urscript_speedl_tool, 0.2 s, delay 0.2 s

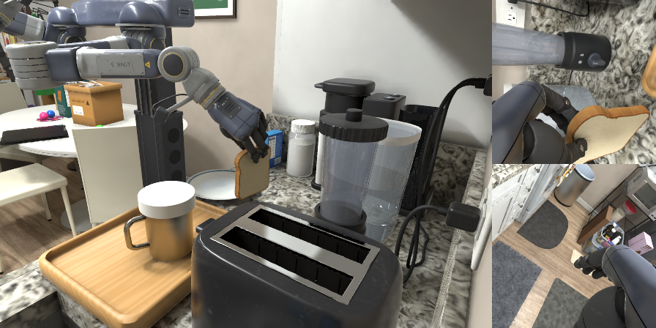R -610 97 769, 0 100 0, -60 0 -80, 96, tips 15 -12 123, 21 106 124, 4 106 125, -13 107 122, -28 104 102. L 20 233 649, 42 81 41, -64 -6 77, 5, tips 16 -37 123, 24 -58 125, 6 -57 125, -10 -41 61, -21 -40 55. Camera 400, 1 37 93, 100 -2 0

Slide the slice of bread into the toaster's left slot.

speedl(in_tool([0.000, 0.000, 0.000, 0.00, 0.00, 0.00]), a=5) # right
rq_move(0) # right
set_thumb([0.000, 0.000, 0.000]) # right
set_index([0.000, 0.000, 0.000]) # right
set_middle([0.000, 0.000, 0.000]) # right
set_ring([0.000, 0.000, 0.000]) # right
set_little([0.000, 0.000, 0.000]) # right
speedl(in_tool([-0.009, -0.084, -0.115, 0.44, -0.05, 0.52]), a=5) # left
rq_move(247) # left
set_thumb([0.000, 0.000, 0.000]) # left
set_index([0.000, 0.000, 0.000]) # left
set_middle([0.000, 0.000, 0.000]) # left
set_ring([0.000, 0.000, 0.000]) # left
set_little([0.000, 0.000, 0.000]) # left
